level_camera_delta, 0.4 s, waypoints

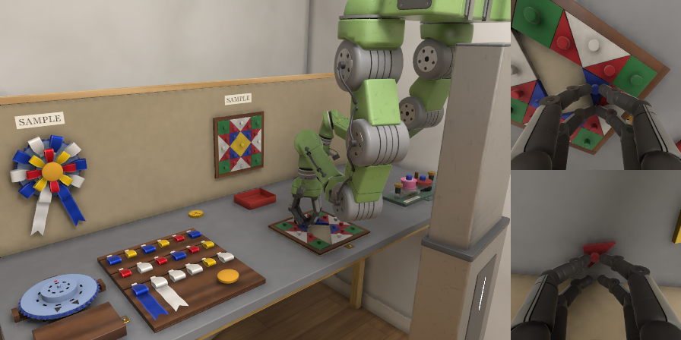R 247 562 1684, -24 95 20, -66 -1 -75, 10, tips 18 -14 147, 18 12 148, -18 10 147, -18 -12 147. L 162 564 1204, 0 100 0, -92 0 39, 8, tips 18 11 146, 18 -13 146, -18 -5 145, -18 5 145. Base. Camera 1452, 0 31 95, 100 0 0

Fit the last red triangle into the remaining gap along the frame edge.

R500501500500500500490t500506497i500489495m500487496r500512496 L497501501500500500492t500489495i500517493m500514493r500486493 B500500500
